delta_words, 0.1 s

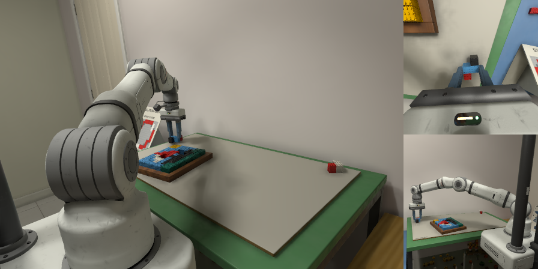R -149 316 1132, 0 100 0, -84 0 54, 37. Base. Camera 363, -2 27 96, 100 8 0

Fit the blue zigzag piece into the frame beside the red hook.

R right 2 up 30 near 10 ccw 3 close 10 B500500500
